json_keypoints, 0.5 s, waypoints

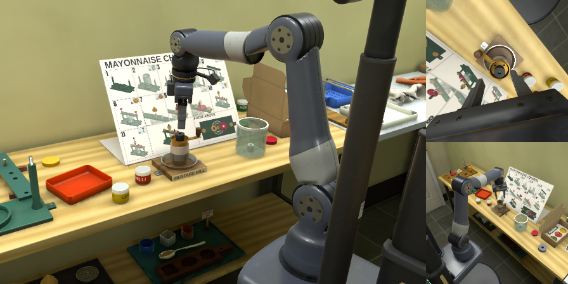R 530 5 154, 5 0 -100, -74 67 -3, 55. Camera -327 809 625, 61 -67 -42, -72 -69 5
{"arm": {"points": [524.2, 4.7, 273.5, 558.1, -19.9, 155.0, 502.2, 30.3, 152.4]}}

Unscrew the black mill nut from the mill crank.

{"arm": {"points": [536.5, 6.2, 253.1, 546.7, -29.7, 133.0, 526.2, 42.7, 133.2]}}
